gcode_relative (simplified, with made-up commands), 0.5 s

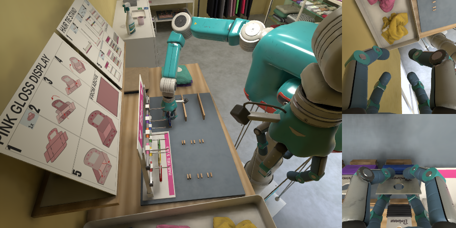R 363 -432 83, 1 0 -100, 96 26 0, 20, tips 0 -17 122, 17 0 122, 0 16 122, -18 0 122. L 503 141 552, 0 0 -100, 0 -100 0, 42, tips 0 28 123, 28 0 123, 0 -28 123, -28 0 123. Base. Camera 750 185 861, -37 -58 -72, -82 57 -3

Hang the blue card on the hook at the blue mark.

T1 G91 G1 X0.1 Y0.8 Z-0.9 A0.0 B0.0 C0.0 S14.1
T1 M100 (thumb) 0.0 -1.1 1.6
T1 M100 (index) 2.0 0.0 3.5
T1 M100 (middle) 0.0 2.4 4.0
T1 M100 (ring) -1.8 0.0 3.5
T2 G91 G1 X0.0 Y0.0 Z0.0 A0.0 B0.0 C0.0 S42.0
